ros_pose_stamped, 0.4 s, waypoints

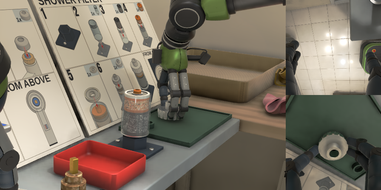R 584 -113 887, -6 5 -100, -76 64 8, 50, tips 0 -35 144, 12 33 146, -12 32 146. L 426 582 976, 14 10 -99, -15 -98 -12, 126, tips 0 75 145, 12 -74 147, -12 -74 147. Base. Camera 105 791 1179, 50 -83 -25, -84 -53 5
right_pose: {position: {x: 0.5836, y: -0.1132, z: 0.8867}, orientation: {x: 0.422, y: -0.906, z: -0.036, w: 0.016}}
right_gripper: {position: 0.0503}
right_thumb: {thumb_x: 0.0000, thumb_y: -0.0352, thumb_z: 0.1445}
right_index: {index_x: 0.0115, index_y: 0.0325, index_z: 0.1463}
right_middle: {middle_x: -0.0115, middle_y: 0.0319, middle_z: 0.1465}
left_pose: {position: {x: 0.4259, y: 0.5816, z: 0.9764}, orientation: {x: -0.993, y: 0.079, z: -0.065, w: 0.055}}
left_gripper: {position: 0.1261}
left_thumb: {thumb_x: 0.0000, thumb_y: 0.0752, thumb_z: 0.1454}
left_index: {index_x: 0.0115, index_y: -0.0741, index_z: 0.1465}
left_middle: {middle_x: -0.0115, middle_y: -0.0741, middle_z: 0.1465}
base: {forward: 0.0000, left: 0.0000, turn_left: 0.000}

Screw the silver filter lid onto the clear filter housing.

right_pose: {position: {x: 0.5814, y: -0.0967, z: 0.9640}, orientation: {x: 0.502, y: -0.864, z: -0.033, w: 0.021}}
right_gripper: {position: 0.0357}
right_thumb: {thumb_x: 0.0000, thumb_y: -0.0134, thumb_z: 0.1389}
right_index: {index_x: 0.0115, index_y: 0.0145, index_z: 0.1423}
right_middle: {middle_x: -0.0115, middle_y: 0.0152, middle_z: 0.1427}
left_pose: {position: {x: 0.4256, y: 0.5817, z: 0.9765}, orientation: {x: -0.993, y: 0.079, z: -0.065, w: 0.055}}
base: {forward: -0.0001, left: 0.0000, turn_left: 0.000}
